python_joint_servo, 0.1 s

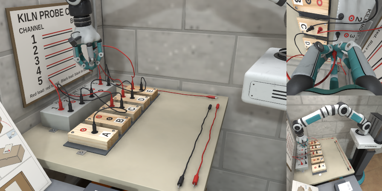R joints -13 54 59 -5 70 50, 731 133 188, -4 -10 -99, 82 -57 3, 6, tips 0 -12 145, 13 -4 143, 5 10 145, -6 7 144, -9 -3 144. Torso joints 767. Base. Camera 34 858 468, 50 -78 -38, -84 -54 0
arm.servo_j([-0.226, 0.939, 1.031, -0.094, 1.230, 0.872])
arm.gripper.move(0.006)
arm.move_thumb(0.000, -0.012, 0.145)
arm.move_index(0.013, -0.004, 0.143)
arm.move_middle(0.005, 0.010, 0.145)
arm.move_ring(-0.006, 0.007, 0.144)
arm.move_little(-0.009, -0.003, 0.144)
torso.move(0.767)
base.move(0.000, 0.000, 0.000)

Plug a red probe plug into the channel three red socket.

arm.servo_j([-0.230, 1.080, 0.810, -0.121, 1.289, 0.675])
arm.gripper.move(0.000)
arm.move_thumb(0.000, 0.000, 0.138)
arm.move_index(-0.001, 0.000, 0.135)
arm.move_middle(-0.005, -0.006, 0.132)
arm.move_ring(0.004, -0.006, 0.133)
arm.move_little(0.007, 0.002, 0.133)
